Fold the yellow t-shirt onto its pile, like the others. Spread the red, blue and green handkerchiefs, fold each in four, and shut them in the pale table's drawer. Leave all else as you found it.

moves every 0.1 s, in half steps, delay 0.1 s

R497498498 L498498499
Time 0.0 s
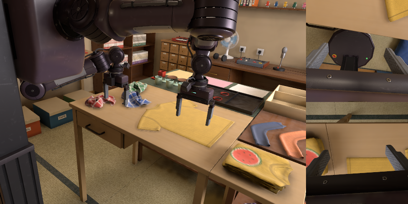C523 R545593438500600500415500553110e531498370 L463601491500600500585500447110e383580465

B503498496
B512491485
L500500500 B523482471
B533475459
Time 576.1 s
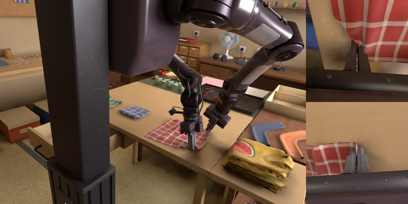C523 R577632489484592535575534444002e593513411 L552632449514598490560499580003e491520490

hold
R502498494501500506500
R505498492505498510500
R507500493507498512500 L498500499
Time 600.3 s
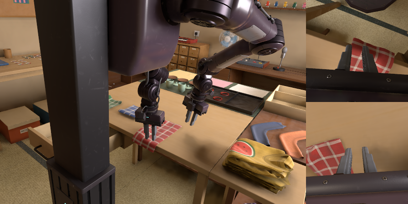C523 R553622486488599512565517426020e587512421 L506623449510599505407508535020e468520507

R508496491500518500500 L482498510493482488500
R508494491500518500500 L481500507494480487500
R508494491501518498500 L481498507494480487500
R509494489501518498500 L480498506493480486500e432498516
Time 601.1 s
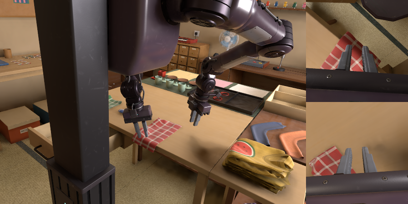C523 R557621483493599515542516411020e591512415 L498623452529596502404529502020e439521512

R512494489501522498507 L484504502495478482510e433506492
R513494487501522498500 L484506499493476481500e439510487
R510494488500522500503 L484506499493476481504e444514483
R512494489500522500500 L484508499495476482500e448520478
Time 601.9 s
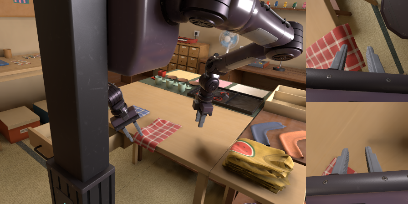C523 R563618478499599517510517402036e594513409 L491627453551586508420550466040e415529503

R512494489500520500503 L496510499495478482504e470526466
R512494489499522497500 L500510500500482481500e475530465
R510494488498522499503 L503512502507486478503e482534462
R509494489500520500500 L505510503511490476500e487536458
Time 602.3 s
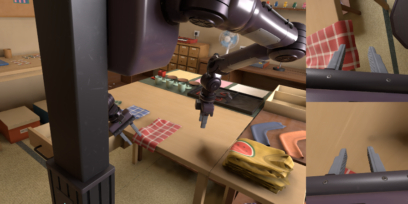C523 R566617476503599516494516402043e595513407 L491629454560578515434560454047e410536495

R512494489501518498500 L504510505513492477503e491534458
R510496488501518498500 L502512504514492478500e500534464
R509496489500518500500 L504512505513492480500
R509496489500518500500 L504512505513492480500
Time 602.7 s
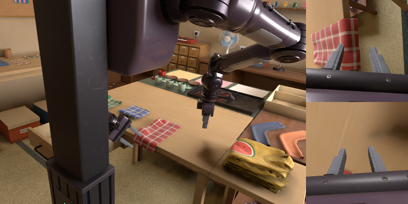C523 R568616474506599516480517404043e596513404 L492632455571565526448574457050e409544486

R511494490500518500503 L503512507512494482500
R508494491500516500500 L504512505511494483500
R508494491500514500500 L506512506511494483500e506528461
R508496491501514498500 L504510505511494483500e500524457
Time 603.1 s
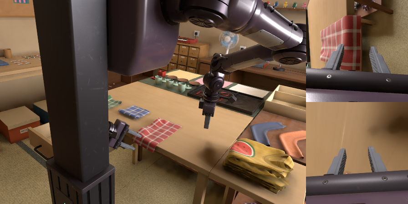C523 R570615472508599515467517407046e597514402 L493635457578552535462584462050e411550478

R507496493501514498500 L503510507510494485500e503522459
R505496492500512500500 L504510505509494487500e508520462
R505496492500512500500 L504510505508496488500e508518465
L501506503504498493500
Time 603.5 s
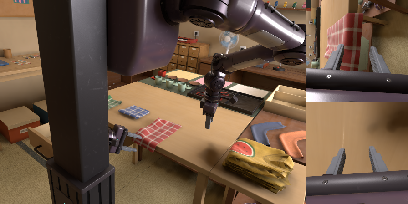C523 R572615471510598515458517411046e597514401 L494637458582540541473590466050e413555469

hold
hold
hold
hold
hold
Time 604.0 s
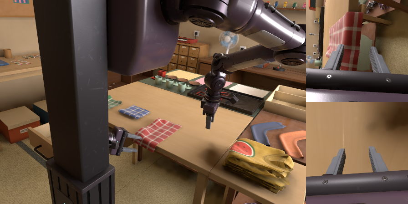C523 R572615471510598514456517412046e597514401 L494638459582538542475591467050e413555469

L501500498501500498500
hold
L500498500
hold
hold
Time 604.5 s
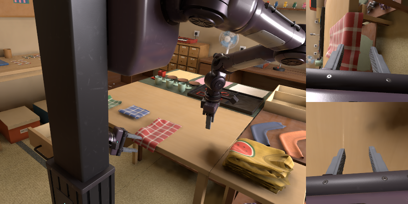C523 R572615471510598514456517412046e597514401 L494638459583537542475591468050e413555468

L507498500501500498500
L515498503505500496500e503506488
L517496504508500495500e502508482
L515496503506500494500e503508485
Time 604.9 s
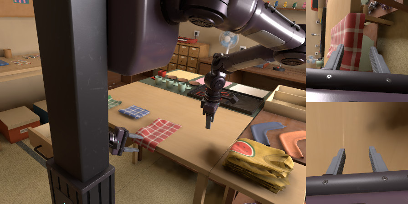C523 R572615471510598514456517412046e597514401 L496638460583535543477593470050e413556466

L517496504506500494500e507508485
L517498504506500494496e507508485
L517496504505500496500e505506484
L515496503505500496490e505506484
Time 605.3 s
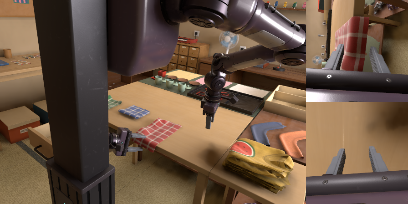C523 R572615471510598514456517412046e597514401 L500637461584529545481595474050e414558463

L507494500504500498500e499502490
L499492497503500499484e492500497
L497490498e489496498
L497490498500500500492e488496500
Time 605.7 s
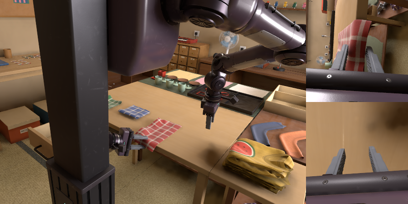C523 R572615471510598514456517412046e597514401 L502636461585527546482596477033e413558461

L498490496500500500494e488496500
L498490496500500500495e489496498
L498490496e491496499
L497492498500500500489e495498504
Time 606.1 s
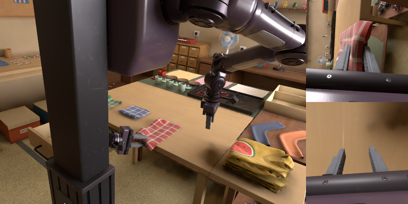C523 R572615471510598514456517412046e597514401 L501634460585527546482596476025e411557461

L497496498496500502500
L497500498495500504475
L499500497492500505500
L498502496492500505500
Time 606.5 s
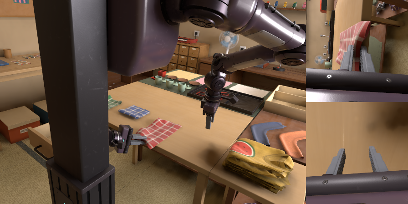C523 R572615471510598514456517412046e597514401 L501633460584530545480594474013e409556463

hold
hold
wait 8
L500498500500500500514
L500496500500500500510
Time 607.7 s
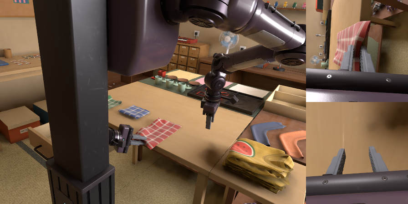C523 R572615471510598514456517412046e597514401 L501633460584533544479593471013e409555464

L500496500
L500496500
L500496500
L498496499
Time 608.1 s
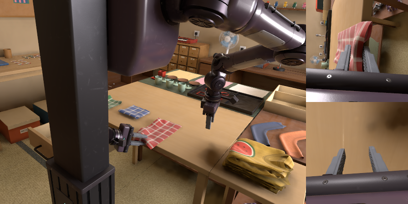C523 R572615471510598514456517412046e597514401 L501633460584533544479593471023e409555464

L495496497499500502500
L493498496498500503500
L492498495496500502500
L492498495496500502500
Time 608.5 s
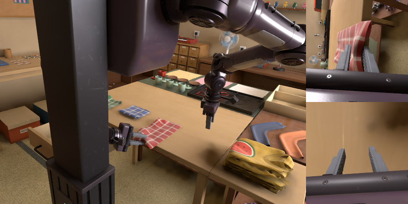C523 R572615471510598514456517412046e597514401 L500632460583535543477592469023e407554465

L493498493496500502500
L493500496498500503500
L497500498
L504498501
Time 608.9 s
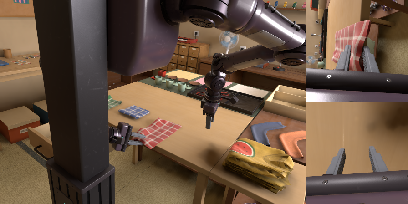C523 R572615471510598514456517412046e597514401 L499632459582538543475591468023e406553466

L508498503
L508500503
L507500504
L505498503
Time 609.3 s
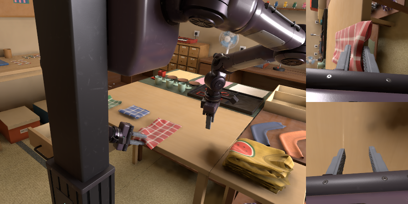C523 R572615471510598514456517412046e597514401 L501632460582538543475591468023e407554466

L503498502
hold
hold
hold
L496500495498500499500
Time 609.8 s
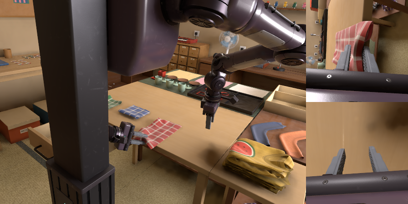C523 R572615471510598514456517412046e597514401 L501632460582538543475591468023e407554466

L494500494497500501500
L494500494
L494500494
L494500494499500502500
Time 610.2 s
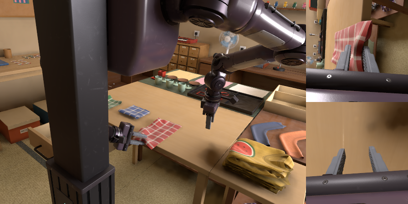C523 R572615471510598514456517412046e597514401 L500632459582538542475591466023e406553466

L494500494497500501500
L494500494497500501500
L494500494
L496500495
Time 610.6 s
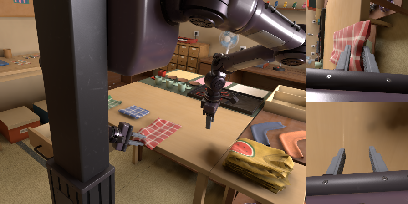C523 R572615471510598514456517412046e597514401 L499632458582540541474590465023e406553466

hold
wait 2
L499500497500500500495
L501500498499500502491
L499502497
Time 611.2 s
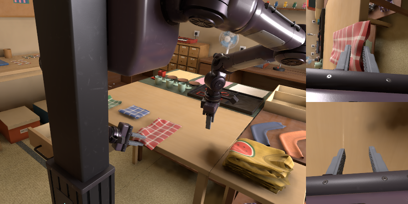C523 R572615471510598514456517412046e597514401 L499633458582540541474590465023e406553466

L498504499500500500477
hold
L498504499
L497506498
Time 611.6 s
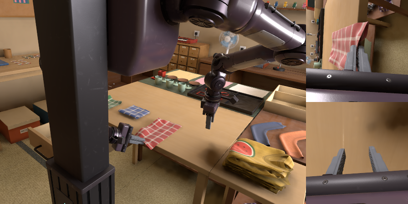C523 R572615471510598514456517412046e597514401 L499633458582540541474590464003e406553466

L498506496
L499504497
L500502500
hold
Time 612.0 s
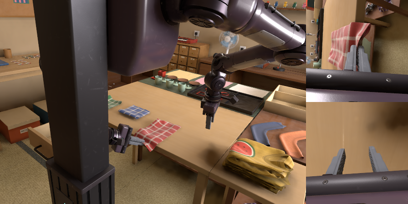C523 R572615471510598514456517412046e597514401 L499634457582540541474590464003e406554465

hold
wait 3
L502490504494498506500
L506480509489498510500
L508476510485500512500
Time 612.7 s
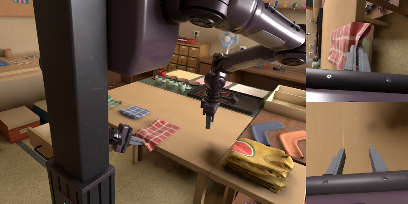C523 R572615471510598514456517412046e597514401 L499633458580544541472588461003e405552468

L508478510483502511500
L508478510483500511500
L506478509485500512500
L508476510484500513500
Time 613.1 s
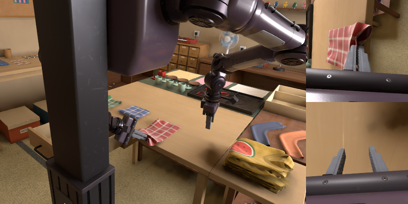C523 R572615471510598514456517412046e597514401 L501628461576555535464580451003e401546475

L512476515482500512500
L513476516480500513500e496468543
L513474516480500513500
L512474515481502514500
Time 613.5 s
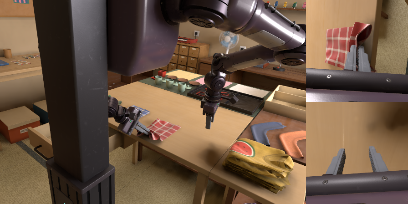C523 R572615471510598514456517412046e597514401 L504623464569567526457568441003e400539484

L512476515480502516500
L512478515479500515500
L513478516479500515500
L513480516477500516500
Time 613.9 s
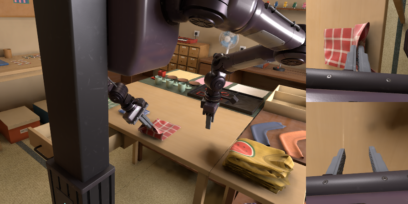C523 R572615471510598514456517412046e597514401 L507618468562577515450553431003e399533490

L512480515476500518500
L511480517477502516500
L512480518479502517500
L515486517478500519500
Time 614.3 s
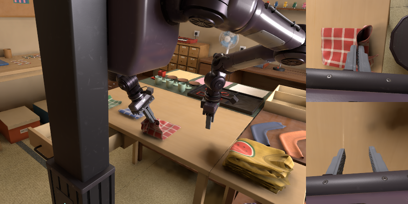C523 R572615471510598514456517412046e597514401 L510614472552586501444534424003e404530496

L516492520477500521500
L516494520475500520500
L517496521475500520500
L517506521477500521500
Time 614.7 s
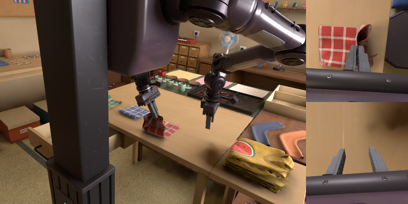C523 R572615471510598514456517412046e597514401 L513612478539591486441513420003e415533500

L517514521477500521500
L517516521477500521500
L517518521478502519500
L516520523482502517500
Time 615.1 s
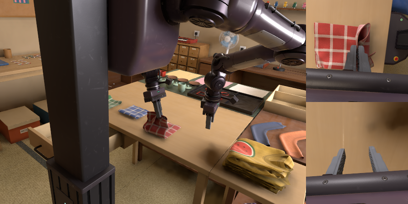C523 R572615471510598514456517412046e597514401 L517615483524592469441489420003e430535503

L516522523485500516500
L516524523483500515500
L516522520483500515500e583488504
L513516516490500512500e571482505
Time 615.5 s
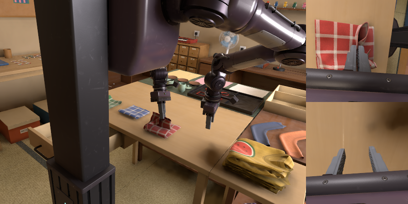C523 R572615471510598514456517412046e597514401 L521620488513589456443471423003e446535504

L511512517496500507500e556484503
L508510513495500504500e549486501
L508510513495502504500e553488496
L508510513496502507500e557488489
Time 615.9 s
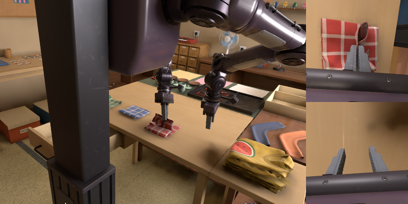C523 R572615471510598514456517412046e597514401 L524623492508587451445463425003e457532504

L507508512497500505500e554488490
L503504507498500503500e536490492
hold
L497498498
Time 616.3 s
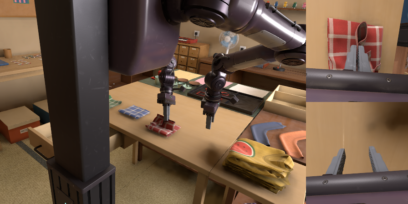C523 R573615471510598514456517412046e597514401 L526625494505586449446459427003e463530503

hold
hold
hold
hold
L502504504499500502500
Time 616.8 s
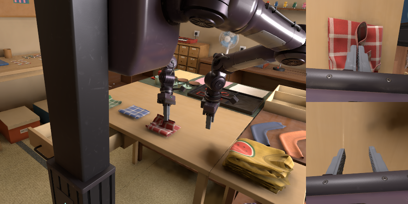C523 R572615471510598514456517412046e597514401 L526625494505586449446459427003e463530503

L505510510
L508510513497500501500
L508510513497500501500e570484469
L505514508498498503500e573484464
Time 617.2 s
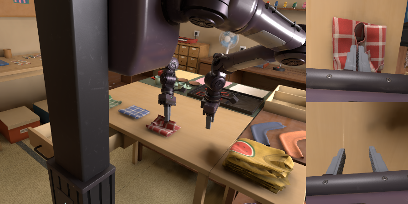C523 R572615471510598514456517412046e597514401 L528628497504585447446457427003e474528498

L506506513499500502500e571488458
L506496513
hold
hold
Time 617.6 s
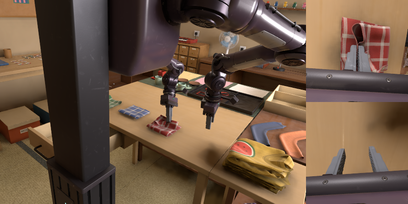C523 R573615470510598514456517412046e597514401 L530629500503584446446456428003e484526492

hold
hold
hold
L493496496503500499500e491498511
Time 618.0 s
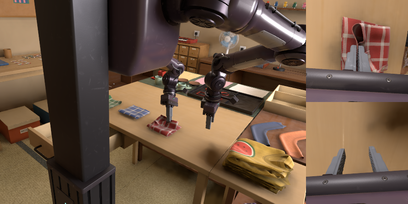C523 R572615471510598514456517412046e597514401 L530629500503584446446456428003e484526492

L495496497504500498500e481496519
L496496499502500497500e481494519
L496496499502500497517e485496516
L496494499e494498506
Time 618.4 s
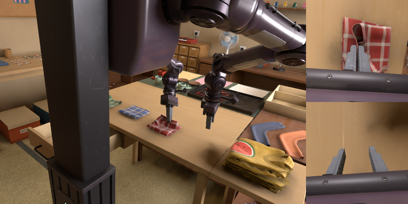C523 R572615471510598514456517412046e597514401 L530629500504585448446458427003e479526497

L498496499e506498494
Le511498490
L496496495e508500491
L495496497e508500491
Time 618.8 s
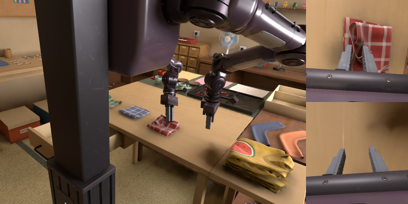C523 R573615471510598514456517412046e597514401 L530629501505586449445459427020e479525497

Le509502489
L497496498
L497496498503500499500
L501496503506500499500
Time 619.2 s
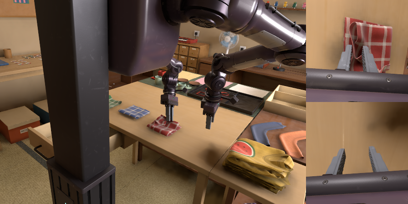C523 R572615471510598514456517412046e597514401 L530629501505586449445459427020e479525497

L503498509508502498500
L507500512509502497500
L508500510511502498500
L507500512514502497500
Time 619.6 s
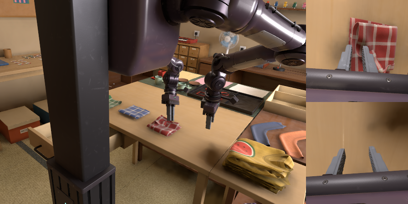C523 R572615471510598514456517412046e597514401 L532630504505589454444465425020e479524498

L507498514515502495500
L508498517515502495500
L509496515517502496500
L501484510516500494500
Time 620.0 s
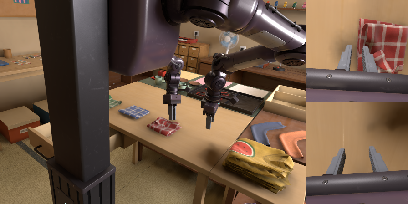C523 R572615471510598514456517412046e597514401 L535630508507593464442475423020e475523501

L492468505515500491500
L487458506515500491500
L486458503514500490500
L487460501514500490500
